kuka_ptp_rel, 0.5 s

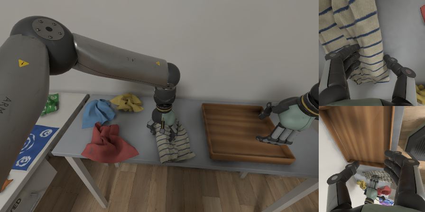R joints 137 68 -123 123 -71 9 -33, 509 -311 163, 35 16 -92, -94 6 -34, 60, tips 0 -40 145, 23 38 147, 0 38 146, -23 38 147. L joints 113 4 -127 84 -58 25 76, 571 30 19, 0 2 -100, 7 100 2, 57, tips 0 38 145, 23 -36 147, 0 -37 147, -23 -36 147. Torso joints 616. Base. Camera 139 5 551, 75 7 -65, 9 -100 0

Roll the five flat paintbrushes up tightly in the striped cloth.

R: GRIP(60.4)
L: PTP_REL {A1 1.50, A2 -1.00, A3 -2.19, A4 1.27, A5 2.90, A6 0.54, A7 -14.62}
L: GRIP(56.7)
L: SET_index({index_x 0.0, index_y 0.6, index_z -1.6})
L: SET_middle({middle_x 0.0, middle_y 1.6, middle_z -0.4})
